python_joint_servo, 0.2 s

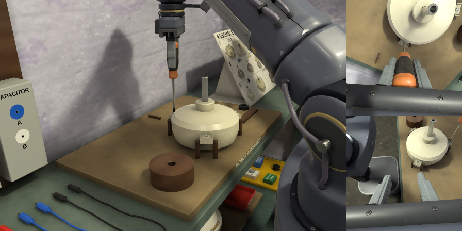R joints 72 9 37 97 15 90 -127, 330 -341 277, 1 70 -71, 100 0 1, 46. L joints -31 64 20 45 -33 88 -111, 535 -122 230, 0 0 -100, -37 93 0, 29. Torso joints 542. Base. Camera 60 577 405, 53 -77 -37, -83 -56 -3
right.servo_j([1.252, 0.160, 0.638, 1.695, 0.256, 1.564, -2.217])
right.gripper.move(0.046)
left.servo_j([-0.535, 1.112, 0.341, 0.788, -0.569, 1.532, -1.933])
left.gripper.move(0.029)
torso.move(0.542)
base.move(0.000, 0.000, 0.000)

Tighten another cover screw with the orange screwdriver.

right.servo_j([1.252, 0.160, 0.638, 1.694, 0.256, 1.564, -2.217])
left.servo_j([-0.512, 1.118, 0.399, 0.793, -0.616, 1.542, -2.300])
left.gripper.move(0.000)
